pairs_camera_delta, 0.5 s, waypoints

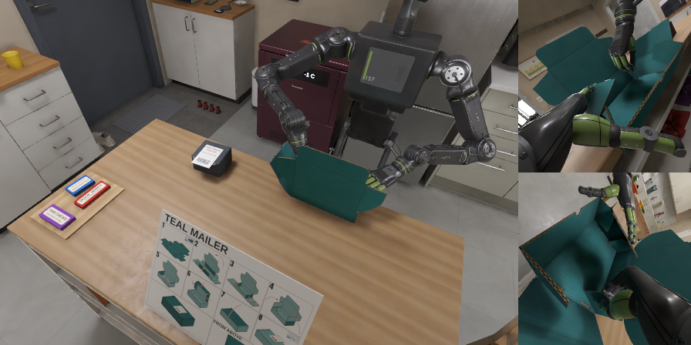R 154 26 1092, -30 82 49, 82 48 -32, 0, tips 15 43 124, 18 56 126, 5 54 126, -13 52 121, -28 51 110. L 384 74 1084, -43 76 49, 77 3 64, 96, tips 97 22 80, 26 -145 95, 4 -154 102, -18 -145 97, -38 -123 85. Base. Camera 1702, 3 -70 -71

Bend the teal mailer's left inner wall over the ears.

R: position x=-1 y=+3 z=+2 rotation rx=+0.2 ry=+0.0 rz=+0.0 thumb thumb_x=+2 thumb_y=+23 thumb_z=-11 index index_x=+1 index_y=-18 index_z=-7 middle middle_x=+0 middle_y=-5 middle_z=-2 ring ring_x=+1 ring_y=-2 ring_z=-1 little little_x=+0 little_y=+0 little_z=+0 | L: position x=+0 y=+2 z=+2 rotation rx=+0.0 ry=+0.8 rz=-0.3 thumb thumb_x=+2 thumb_y=-24 thumb_z=+10 index index_x=+7 index_y=+7 index_z=+7 ring ring_x=+0 ring_y=+0 ring_z=+0 little little_x=+0 little_y=+0 little_z=+0 | base forward=+0 left=+0 turn_left=+0.0
